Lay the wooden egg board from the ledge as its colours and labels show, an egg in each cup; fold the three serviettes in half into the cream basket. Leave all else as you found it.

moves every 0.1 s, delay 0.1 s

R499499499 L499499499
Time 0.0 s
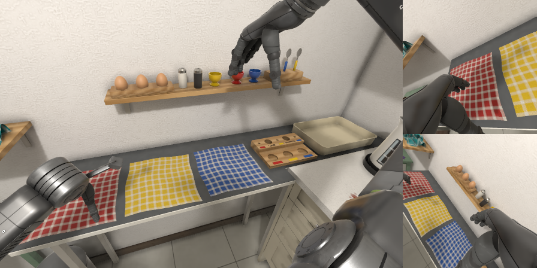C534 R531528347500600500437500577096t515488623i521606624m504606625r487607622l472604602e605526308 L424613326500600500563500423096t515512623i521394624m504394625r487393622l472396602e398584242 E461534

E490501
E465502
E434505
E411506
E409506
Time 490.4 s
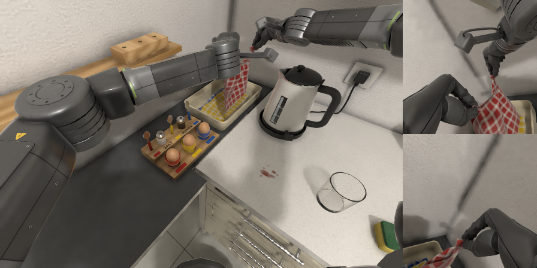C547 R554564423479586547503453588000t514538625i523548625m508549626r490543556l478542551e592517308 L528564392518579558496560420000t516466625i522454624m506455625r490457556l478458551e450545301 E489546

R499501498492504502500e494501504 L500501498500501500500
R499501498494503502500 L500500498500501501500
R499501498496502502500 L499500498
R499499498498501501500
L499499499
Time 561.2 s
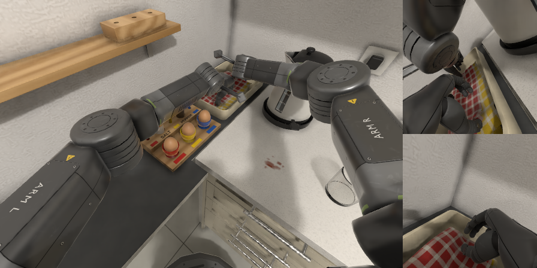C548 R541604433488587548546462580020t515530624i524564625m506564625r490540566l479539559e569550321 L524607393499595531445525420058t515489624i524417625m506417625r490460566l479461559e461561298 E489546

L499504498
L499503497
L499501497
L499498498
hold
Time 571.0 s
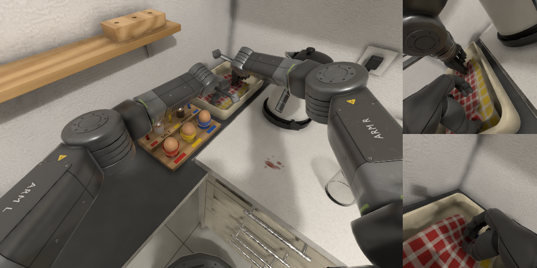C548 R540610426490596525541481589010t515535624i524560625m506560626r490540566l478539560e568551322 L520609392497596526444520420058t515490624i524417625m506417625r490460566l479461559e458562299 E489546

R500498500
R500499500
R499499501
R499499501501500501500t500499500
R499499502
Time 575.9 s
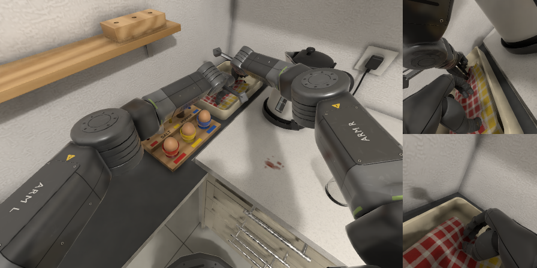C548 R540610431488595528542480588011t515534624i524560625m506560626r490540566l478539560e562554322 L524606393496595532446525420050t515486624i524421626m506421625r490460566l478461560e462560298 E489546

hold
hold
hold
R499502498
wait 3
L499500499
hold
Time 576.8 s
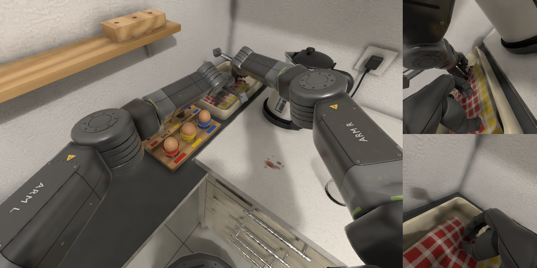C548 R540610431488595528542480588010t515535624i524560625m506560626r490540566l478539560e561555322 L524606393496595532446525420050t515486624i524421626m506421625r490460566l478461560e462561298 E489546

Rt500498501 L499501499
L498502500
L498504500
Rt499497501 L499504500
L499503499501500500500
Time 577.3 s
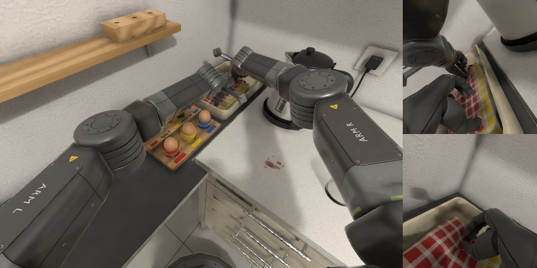C548 R540610431488595528542480588010t515535624i524560625m506560626r490540566l478539560e561555322 L524608394496595532446525419050t515486624i524421626m506421625r490460566l478461560e463562298 E489546

L499502499
hold
L499500499
hold
Rt500497501
hold
Rt500496500
hold
L498499499
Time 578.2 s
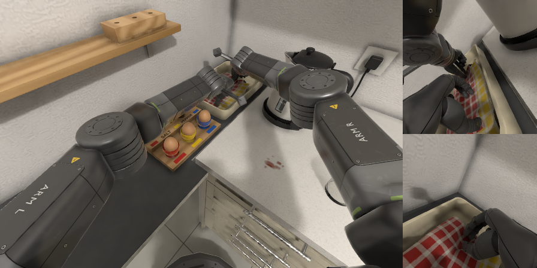C548 R540610431488595528542480588010t515535624i524560625m506560626r490540566l478539560e561555322 L524609394496594533446526420050t515486624i524421626m506421625r490460566l478461560e464562298 E489546

Rt499496501
Rt499498500m500499499 L496499499
Rt500504499i500498499m500497498r500500499l501500499 L496499499500500501500
Rt501509498i499495499m500495498r500500497l501500497 L495499499
R499502498t501514496i499493498m500493498 L496498498
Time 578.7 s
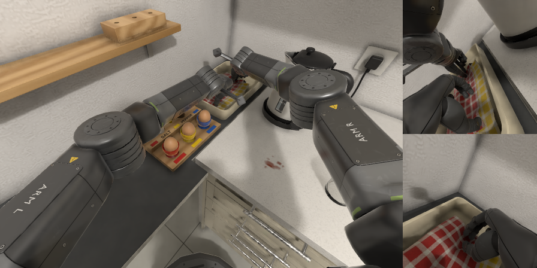C548 R540611431488595528542480588004t516538623i523557624m506557624r490540565l479539559e561555322 L523609394495594533446525420049t515485624i524421626m506421625r490460566l478461560e463562298 E489546

Rt501513496m500494498r500500497l501500497 L496499498
Rt500506498r500500497 L496499498500500501500
R499500498t499500500i500499500m500499500r500500497l501500498 L496499498
R499501498t499497501i500500501m500500501r500500497l500500498 Lt499501501
Rt499496501m500501501r500500497l500500498
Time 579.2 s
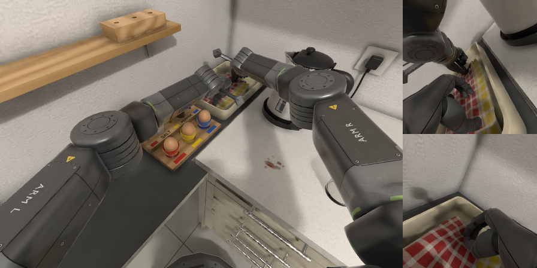C548 R540611431488595528542479588000t516544621i523555624m506554623r490540561l479539555e561555322 L521609394494594532446524419049t515485624i524421626m506421625r490460566l478461560e461562298 E489546

R499501498t499496502i500501500r500501498l500501498 Lt499501500
Rt499496502i500501500m500501501l500501500 Lt500502500
R499502498r500501501
Rt499495501r500501502l500500502
Rr500500503l500499503 L498499499
Rm500502502r500500503
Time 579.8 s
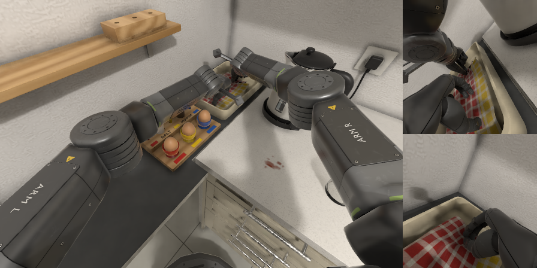C548 R540611432488595528542479588000t516542622i523556625m506553623r490541560l479540555e561555322 L521609394494594533446524419050t515486625i524421626m506421625r490460566l478461560e461562298 E489546

R498502498t499495502 L497499499
Rr500500502l501500501 L497499499t500501499
L497499500
Rl500500501 L497499500
L497499499501500501500
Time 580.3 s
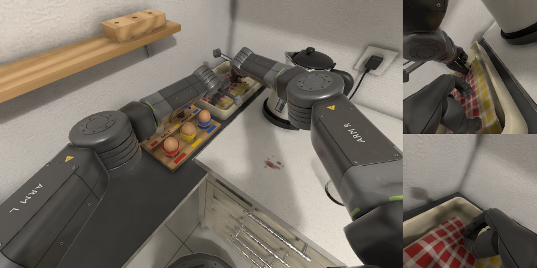C548 R540611432488595528542479588000t516542623i523556625m506553624r490541564l479539557e560556322 L520609395494594532446524419050t515486624i524421626m506421625r490460566l478461560e461562298 E489546

L497499499
L496498500
Lt501501501
R499502498 L497499500
L498499499t500499500
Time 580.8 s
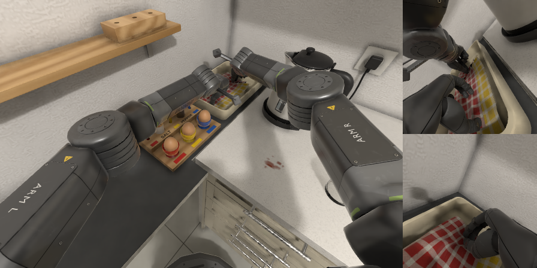C548 R540611432488595528542479588000t516542623i523556625m506553624r490541564l478539558e560556322 L519609395493594533446524420051t515487624i524421626m506421625r490460566l478461560e460562298 E489546

L498499499
hold
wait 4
Rt500495501i500501500m500503501r500500501l501500501
Rt499491502i500505501m500507502
Rt499487502i500509501m500512502r500499502l500500501
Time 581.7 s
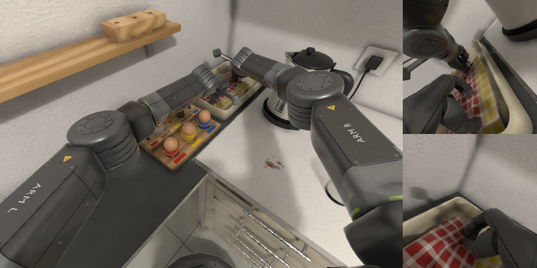C548 R540611432488595528542479588000t516541623i523558625m506554624r490541565l479539559e560556322 L519609395493594533446524420050t515486624i524421626m506421625r490460566l478461560e460562298 E489546

R499501497t499486501i500509500m500512501l500500501
Rt499485502m500510501
Rt499485502
Rt499486502m500501500
Rt498486502
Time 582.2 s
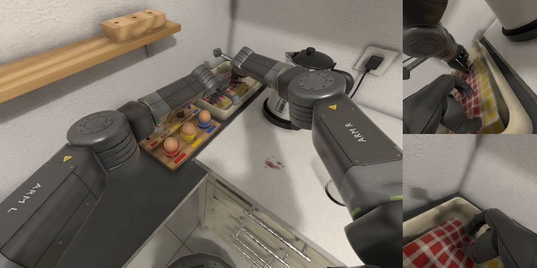C548 R540610432488595528542479588020t516532623i523567625m506568626r491540566l479539559e561555322 L519609395493594533446524420050t515486624i524421626m506421625r490460566l478461560e460562298 E489546

Rt498486502 L499498499
R498502498t498491502 L499497499
R498502498t499503500i500497500m500496499r500501499l500500499
R498502497t500512498i499494499m500493498r500500497l500500497 L499497498
R498501497t501516496i499492498m500492497
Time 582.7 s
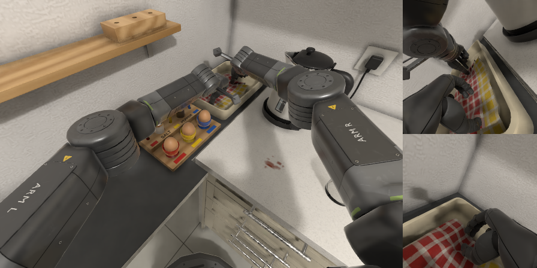C548 R540610432488595528542480588015t516534623i523564625m506563624r491540565l479539558e561555322 L519608395493594533446524420050t515486624i524421626m506421625r490460566l478461560e460562298 E489546

R499499498t500510497r500500497l501500497 L499497498
R499497499t500501500i500498500m500498500r500500497 L499497498
R499496498t499495502i501501501m500501501l501501498
Rt499494503i501502501m500502502r499500497l500500498
Rt499495502m500501501l500500498 L499498498
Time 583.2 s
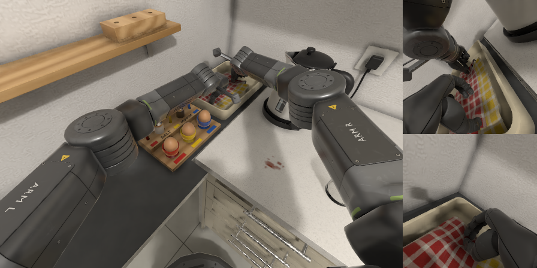C548 R540610431488595528542480588006t516539622i523560624m506560624r490540561l479540554e561555322 L519608395493594533446524420050t515486624i524421626m506421625r490460566l478461560e459561298 E489546

R500498498r500501499l500501499
Rt499488502i500506501m500506501r500499504l500498503
Rt499487502r500499504
Rt499487502r500500502l501498503
Rt500490501r500500502l501500502
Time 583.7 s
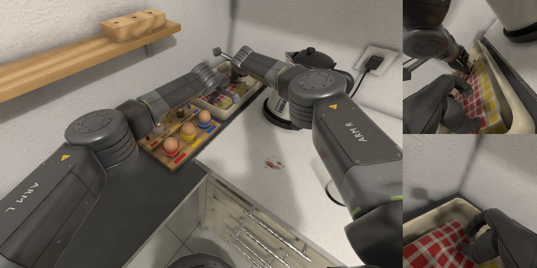C548 R540610432488595528542479588022t515529624i523566625m506566625r490539563l479538557e561555322 L519607395493594533446524420050t515486624i524421626m506421625r490460566l478461560e459561298 E489546

Rt500492501
Rt499493501r500500502
Rr500501501l500501501
Rt499495501r500501501
hold
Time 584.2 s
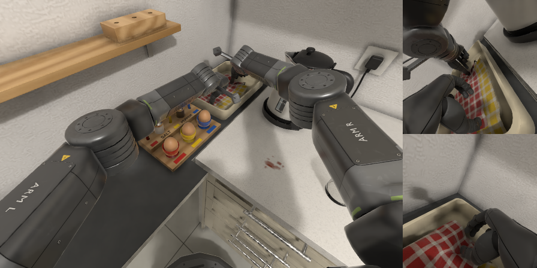C548 R540609432488595528542479588026t516525625i523566625m506566625r490540565l479539559e561555322 L519607395493594533446524420050t515486624i524421626m506421625r490460566l478461560e459561298 E489546

R499501497t499496501l500500501 L499498498
R499498497 L499496498
R499495497t499497500 L499493498
R499490497 L499489498
R500485497t499500500 L499486498
R501481496t500503500 L500483498
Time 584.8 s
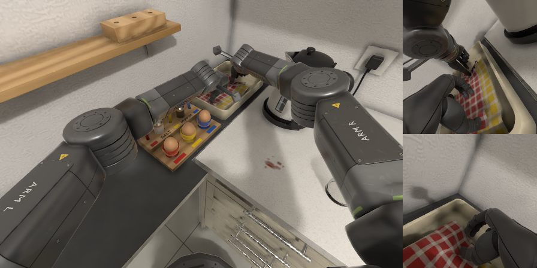C548 R540607431488595528542480588028t515523625i523566625m506566625r490540566l479539559e563552322 L519605395493594533446524420050t515486624i524421626m506421625r490460566l478461560e458560298 E489546

R502480496t500504500 L500482497
R503480494 L500482496501499500500
R505479493 L500482495502499499500
R507481492500500499500 L500483494502499498500
R509481491499500499500 L501484493503498497500
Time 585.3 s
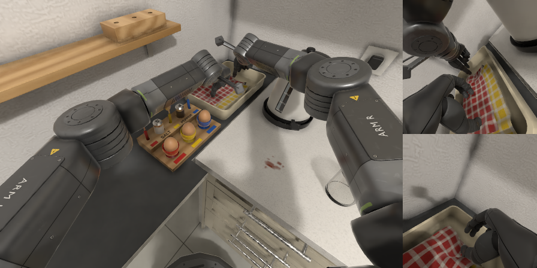C548 R542598429488595528542479588024t515527625i523566625m506566625r490540566l479539559e569546321 L519597394493594535447526420050t515486624i524421626m506421625r490460566l478461560e455556299 E489546

R510483489499500498500 L502485491504498497500
R511483488499501498500e515486496 L502486490504498496500
R511486488499501498500e513487496 L502487491504498496500e490496501
R509488490 L501490492503498497500
R508491492499500499500 L501493494503498498500
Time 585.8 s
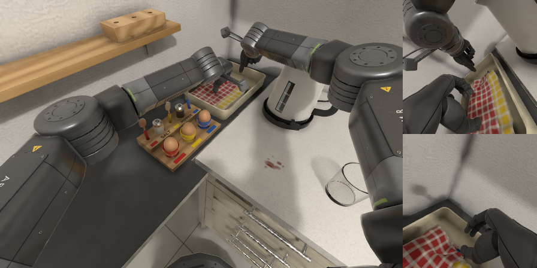C548 R548591425491596527542479588024t515527625i523566625m506566625r490540566l479539559e578540319 L521590391497591540451534420050t515486624i524421626m506421625r490460566l478461560e449554300 E489546

R505495494 L500496495
R502496496500500499500 L500497497501500499500
hold
hold
hold
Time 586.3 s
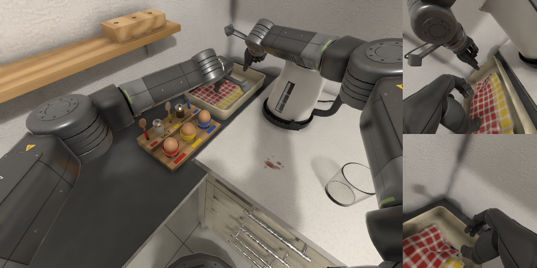C548 R549589423492596526542479588024t515527625i523566625m506566625r490540566l479539559e579539318 L521589390499591542453537420050t515486624i524421626m506421625r490460566l478461560e448555300 E489546

R499500499 L499500499499500500500
R497502500 L499502500
R494505500 L499504501499501501500
R492507500 L499506502498501501500
R490510501500499501500 L499509503497501501500
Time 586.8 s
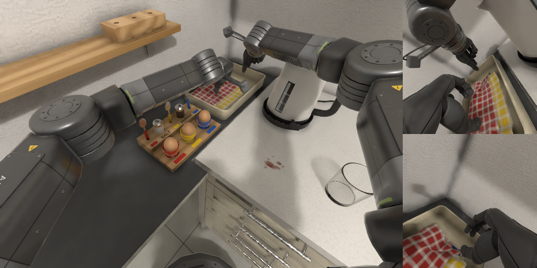C548 R548591424492596526542480588024t515527625i523566625m506566625r490540566l479539559e578540318 L521590390498591541452535420050t515486624i524421626m506421625r490460566l478461560e449555300 E489546

R490511501 L499511503497501502500
R490513501 L499512503498502502500
R489512500 L499512503498502502500
R490513500 L498512503498501502500
R491513499 L499513503498501502500
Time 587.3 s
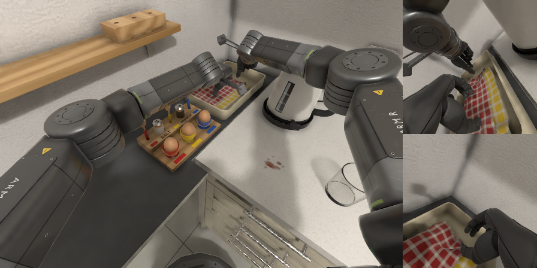C548 R543598425491596526542480589024t515527625i523566625m506566625r490540566l479539559e573544320 L521597393496593536449529419050t515486624i524421626m506421625r490460566l478461560e454557299 E489546

R491513499 L498514502498501502500
R492513499 L498514502498501502500
R492512498 L498512502
R493510497 L498511501499501501500
R495507497 L498508500
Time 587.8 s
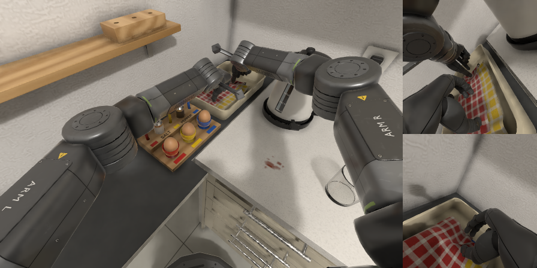C548 R539606425491596526541480589024t515527625i523566625m506566625r490540566l479539559e570548321 L520605395493594533446525419050t515486624i524421626m506421625r490460566l478461560e460560298 E489546

R497504498 L499505499500500501500
hold
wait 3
R499499498 L499499498
R499500498 L499500498
R499502498501499500500 L499502498
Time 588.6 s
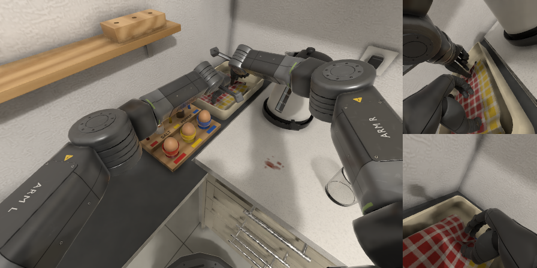C548 R539607425491596526542480589024t515527625i523566625m506566625r490540566l479539559e569549321 L520607395493594533446524419050t515486624i524421626m506421625r490460566l478461560e461561298 E489546

R499503499 L498502498
R500503499 L498503498500501500500
R499502498e496499501 L498502499
R499501498e497499500 L499502498
R499500498 L500500498501500500500
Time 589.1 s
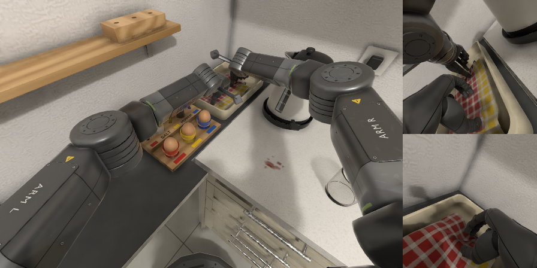C548 R539609425491596526541479589024t515527625i523566625m506566625r490540566l479539559e569549321 L520608395493594533445524420050t515486624i524421626m506421625r490460566l478461560e461562298 E489546

hold
L499499498
hold
R499499499
hold
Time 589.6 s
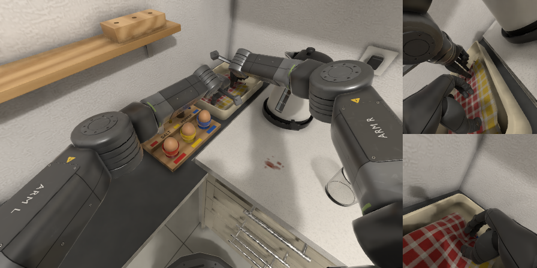C548 R539609425491596527541479589024t515527625i523566625m506566625r490540566l479539559e569550321 L520609395493594534445525420050t515486624i524421626m506421625r490460566l478461560e461562298 E489546

Rt500501499
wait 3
L498498498
R498498499501500501500t500499501
L497499499500500501500
R498499500 L497499500
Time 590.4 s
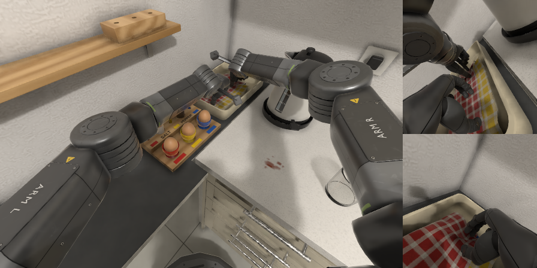C548 R538610425490596527541479589024t515527624i523566625m506566625r490540566l479539559e569550321 L520609395493594534445525420050t515486624i524421626m506421625r490460566l478461560e461562298 E489546

R498499500
R497499500 L497498499
R497499500 L496499499
R497499500 L496499500
R497499500501500501500t501500499 L497499500
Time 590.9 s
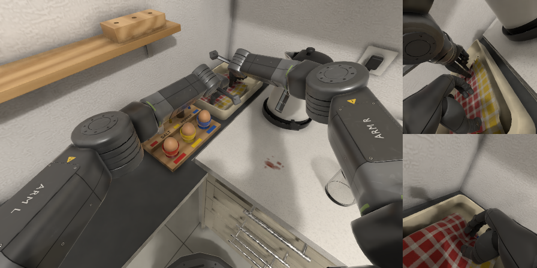C548 R537610426490596527541479589024t515527625i523566625m506566625r490540566l479539559e568550321 L519609396492594534445524420050t515486624i524421626m506421625r490460566l478461560e461562298 E489546

R497499500 L497498499501500501500
R498498500 L497498499
R498498500
hold
Rt500500501
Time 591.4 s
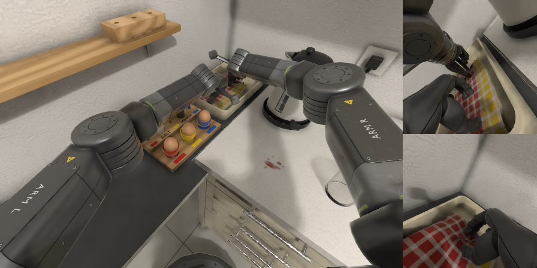C548 R537610427489595528541479589024t515527624i523566625m506566625r490540566l479539559e566551321 L518609397491593534445524420050t515486624i524421626m506421625r490460566l478461560e462562298 E489546

hold
hold
L499499498
hold
Rt499499500
hold
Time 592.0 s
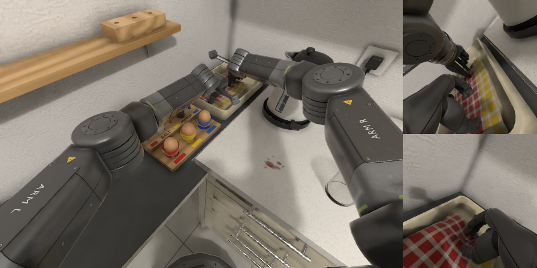C548 R537610427489595528541479589024t515527625i523566625m506566625r490540566l479539559e566551322 L518609397491593534445524420050t515486624i524421626m506421625r490460566l478461560e462562298 E489546

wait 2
R499498499 L498499499
R498498500501501500500
R497498500 L497498499
R497499500 L496498499
R497498501
Rt501500500 L497499499
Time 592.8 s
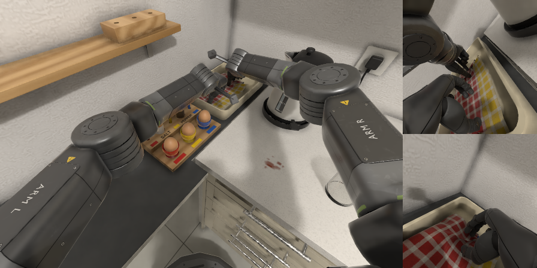C548 R536609428489595529542478588024t514527624i523566625m506566625r490540566l479539559e564552322 L517609397491593534445524420050t515486624i524421626m506421625r490460566l478461560e462562298 E489546

R498498500 L497499499501500501500
R498499500501500501500 L497499499
R497499501 L497498499
L497498499
R498498499 L497498499
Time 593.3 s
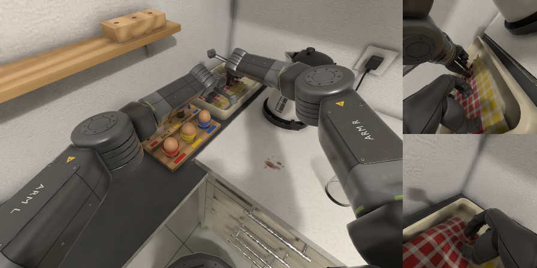C548 R535610429488595529542478588024t515527625i523566625m506566625r490540566l479539559e563552322 L516609398490593535445524420050t515485624i524421626m506421625r490460566l478461560e461562298 E489546

hold
R499498499
hold
hold
L499499498
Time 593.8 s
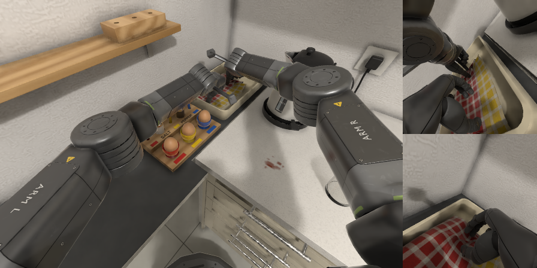C548 R535609429488595529542478588024t515527624i523566625m506566625r490540566l479539559e562553322 L516609398490593535445524420050t515485624i524421626m506421625r490460566l478461560e461562298 E489546

hold
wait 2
R499496498 L499496498
R499493498 L499494498
R500490498 L499491497
R500488498 L499489497
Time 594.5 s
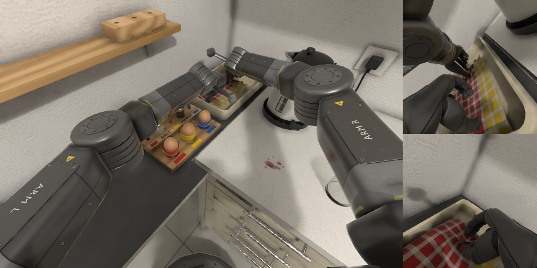C548 R535608429488595529542478588024t515527624i523566625m506566625r490540566l479539559e563552322 L516607398490593535445524420050t515485624i524421626m506421625r490460566l478461560e461561298 E489546

R499485498 L499486498
R498483498 L499484498
R501481497 L499482497
R503480496 L500481495501499499500e494489503
R506479496500500499500 L501481494501499498500
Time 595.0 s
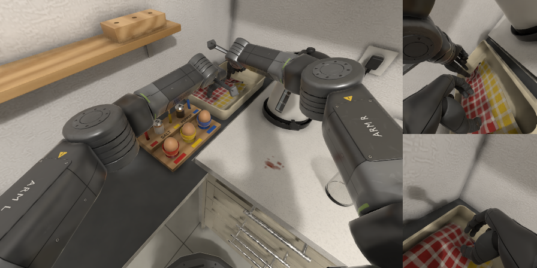C548 R535601429488595529542478588024t515527624i523566625m506566625r490540566l479539559e564549322 L516601398490593535445524420050t515485624i524421626m506421625r490460566l478461560e460559298 E489546

R508480495499501499500 L502481493501499498500
R510481494 L503482491502498497500
R513481494499500499500e511486497 L504482489503498496500
R515482493499500498500e512488497 L505483488503498496500
R517482493499501498500e513490496 L505483488503498496500
